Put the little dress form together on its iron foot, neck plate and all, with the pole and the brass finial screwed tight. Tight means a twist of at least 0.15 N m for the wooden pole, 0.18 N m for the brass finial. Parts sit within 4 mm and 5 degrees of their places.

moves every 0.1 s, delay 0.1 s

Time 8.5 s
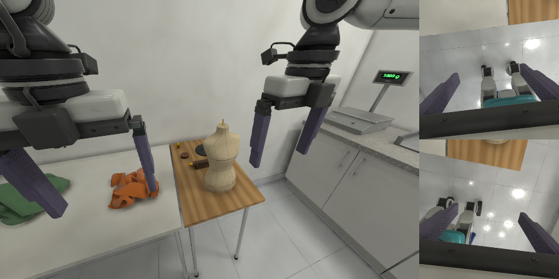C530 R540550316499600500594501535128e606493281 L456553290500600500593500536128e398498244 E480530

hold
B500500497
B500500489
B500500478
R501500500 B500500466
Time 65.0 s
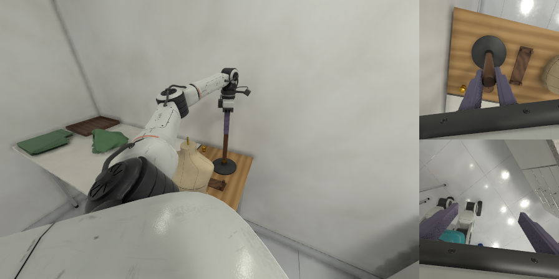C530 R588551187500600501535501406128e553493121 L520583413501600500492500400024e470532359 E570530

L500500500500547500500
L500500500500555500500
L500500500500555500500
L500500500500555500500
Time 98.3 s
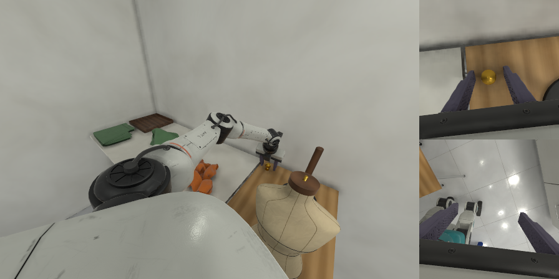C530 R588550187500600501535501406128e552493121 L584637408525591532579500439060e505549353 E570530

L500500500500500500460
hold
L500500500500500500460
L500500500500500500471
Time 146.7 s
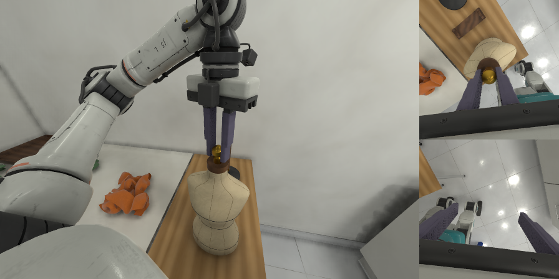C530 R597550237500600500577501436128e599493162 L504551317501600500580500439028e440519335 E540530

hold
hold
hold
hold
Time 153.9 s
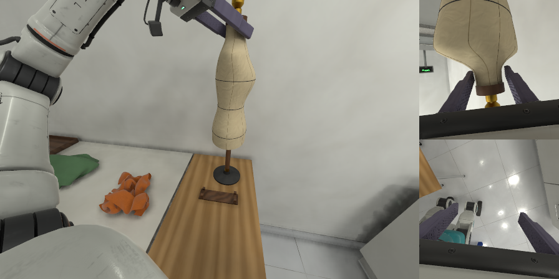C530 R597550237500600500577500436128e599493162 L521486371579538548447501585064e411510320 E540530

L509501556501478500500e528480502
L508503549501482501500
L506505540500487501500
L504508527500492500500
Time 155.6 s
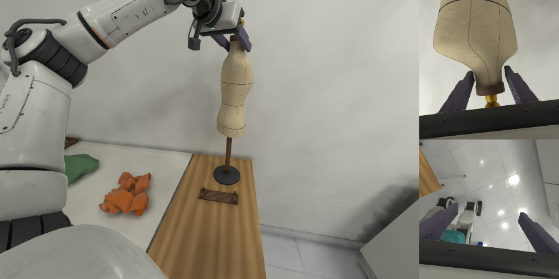C530 R597550237500600500577501436128e598493162 L525493399556538573421500561064e425501323 E540530

L500503499
L500502498
L500502499
L499502499
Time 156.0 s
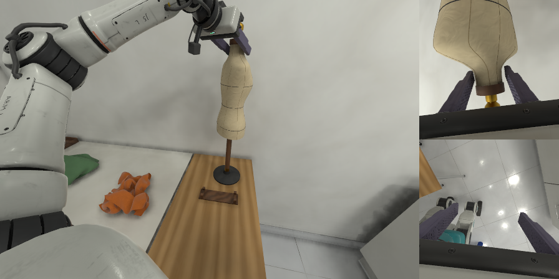C530 R597550237500600500577500436128e598493162 L525495398556538573421500561064e425502323 E540530

L499502499
L500502499
L500502499
L500502499
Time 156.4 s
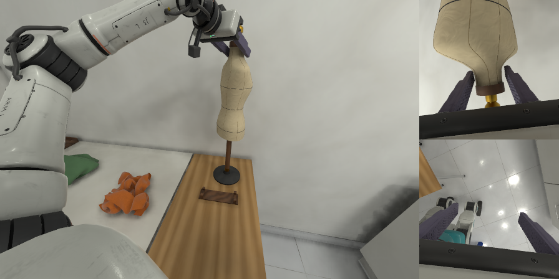C530 R597550237500600500577500436128e599493162 L525497399556538573421500561064e424503324 E540530

L500502499
L500501499
hold
hold
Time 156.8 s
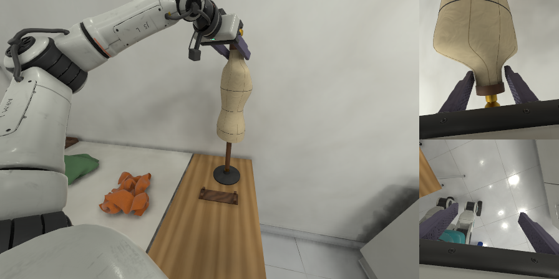C530 R597550237500600500577500436128e598493162 L525499399556538573421500561064e424504324 E540530

hold
hold
L499497498
hold
L499497498501500500500
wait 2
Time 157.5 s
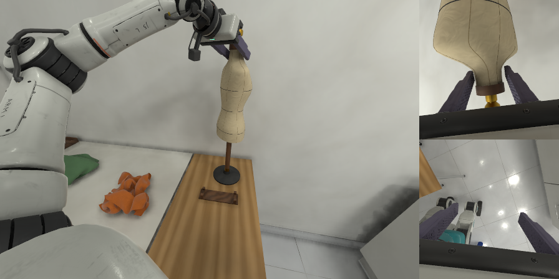C530 R597550237500600500577500436128e598493162 L525498398556538573421500561064e423504324 E540530

L500504500
L500512500e495503500
L499520500e493506501
L499525499e492510502
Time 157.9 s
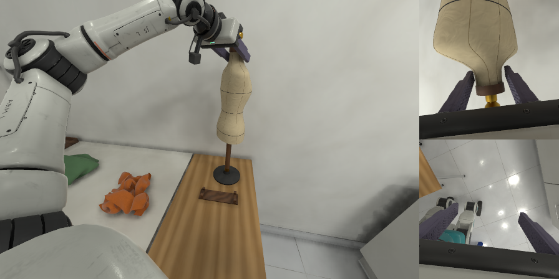C530 R597550237500600500577500436128e598493162 L525501398556538573421500561064e422505324 E540530

L500528499e492511502
L500527499
L499523499
L499521499
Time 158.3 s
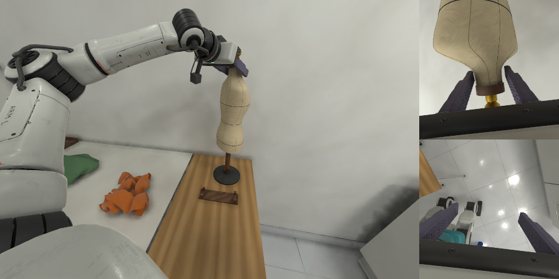C530 R597550237500600500577501436128e598493162 L525513398557538573421500561064e419510325 E540530

L499517499
L499512499
L500509499
L500507499
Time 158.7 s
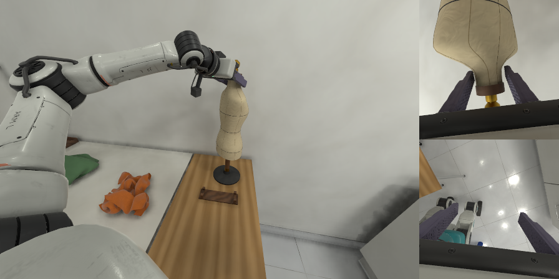C530 R597550237500600500577500436128e598493162 L525522398557538573421500561064e417513326 E540530

L499504499
L499503499
L499502499
L500501500
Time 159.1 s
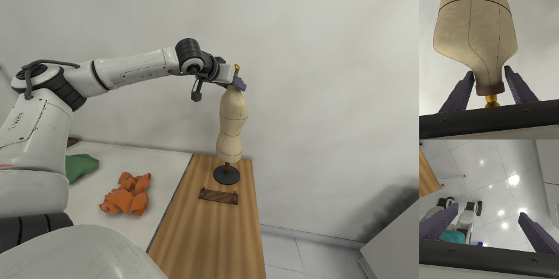C530 R597550237500600500577500436128e598493162 L525525398557538573421500561064e417515326 E540530

L500501500
L500501499
L499500499501500501500
hold
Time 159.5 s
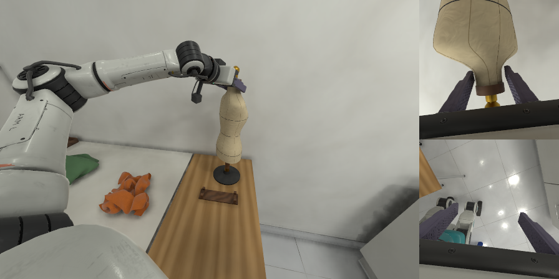C530 R597550237500600500577500436128e598493162 L525526398557538573421500561064e417515326 E540530

hold
L500501500500500501536
hold
hold
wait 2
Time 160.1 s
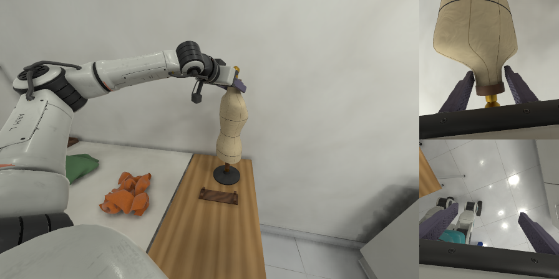C530 R597550237500600500577500436128e599493162 L525526399557538573421500561075e417515327 E540530

hold
hold
hold
L497500496
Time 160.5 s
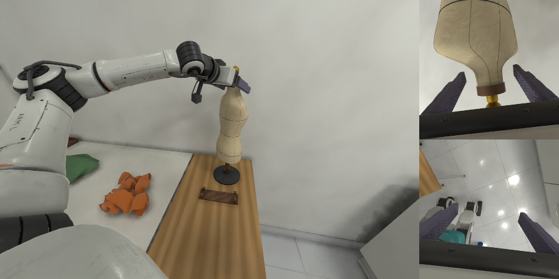C530 R597550237500600500577501436128e599493162 L525526398556538573421499561100e417515327 E540530

L492500491
L486500483e483505493
L479500473e476510490
L474500467e473517489
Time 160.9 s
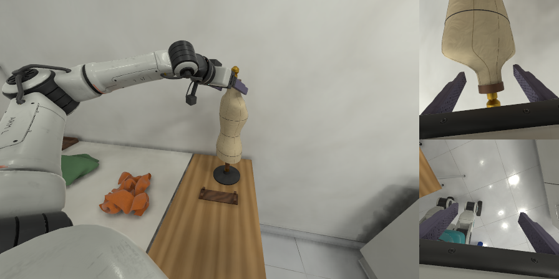C530 R597550237500600500577501436128e598493162 L520526393556538573421499561100e413517325 E540530

L472500465e472520488
L472501465
L473501466
L477501471
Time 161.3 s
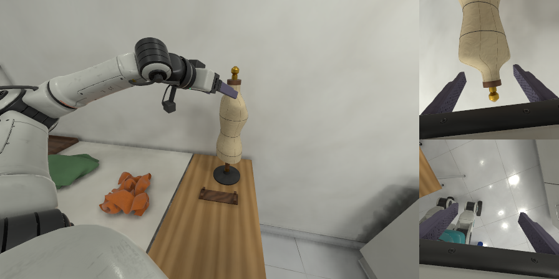C530 R597550237500600500577501436128e599493162 L508526377556538573421499561100e401525320 E540530

L484501479
L491500488
hold
hold
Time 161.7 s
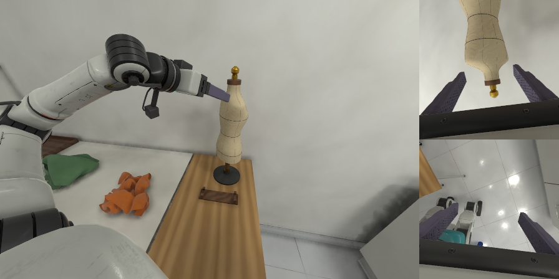C530 R597550237500600500577501436128e599493162 L502526369556538573421499561100e396532317 E540530

L500500500
hold
hold
hold
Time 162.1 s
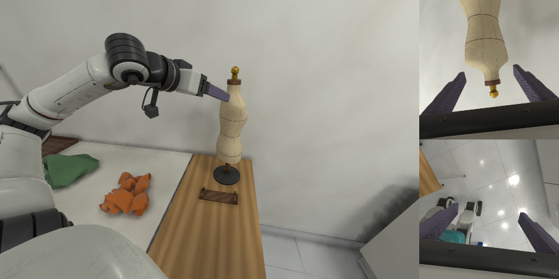C530 R597550237500600500577501436128e599493162 L502526369556538573421499561100e396532317 E540530

hold
hold
hold
hold
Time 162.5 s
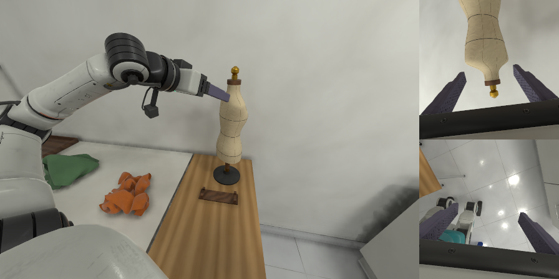C530 R597550237500600500577501436128e599493162 L502526369556538573421499561100e396532317 E540530

done
